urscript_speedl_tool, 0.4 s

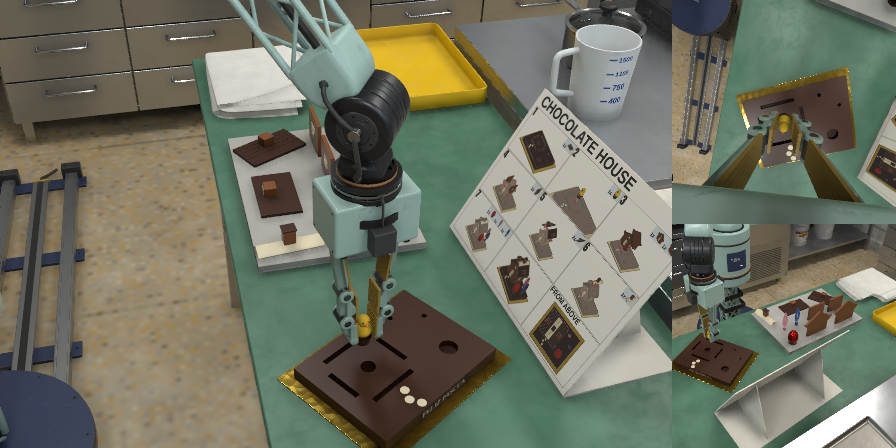R 37 814 840, 0 100 0, 92 0 39, 25. Camera 909, 0 61 80, 100 0 0

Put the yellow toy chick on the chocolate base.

speedl(in_tool([-0.050, -0.001, 0.034, 0.00, 0.01, -0.81]), a=5)
rq_move(226)
